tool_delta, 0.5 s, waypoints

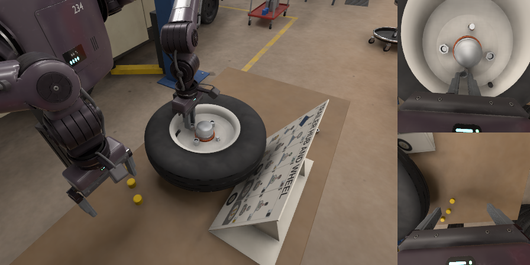R -212 443 264, -1 100 1, -55 1 -84, 110. L -49 506 551, 0 100 0, -49 0 -87, 18. Base. Camera 664, -3 71 71, 100 4 0

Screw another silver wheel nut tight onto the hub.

R500500500500500500500 L505494501500500624515 B500500500
